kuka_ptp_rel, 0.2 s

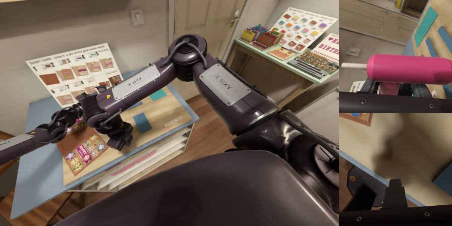R joints 98 -4 -109 93 -70 7 138, 380 88 58, 0 0 -100, 75 -66 0, 0. L joints 83 46 -126 76 37 25 13, 662 131 144, 53 -84 -11, -22 -2 -98, 48. Torso joints 701. Base. Head -23 55. Camera 123 -24 601, 53 -22 -82, -38 -92 0

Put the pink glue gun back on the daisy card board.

R: PTP_REL {A1 0.91, A2 6.49, A3 -0.84, A4 5.46, A5 0.54, A6 -0.96, A7 -1.38}
L: PTP_REL {A1 -2.49, A2 -2.75, A3 2.79, A4 0.84, A5 -0.34, A6 -7.68, A7 3.39}
L: GRIP(47.0)
SET_torso({t1 1.6})
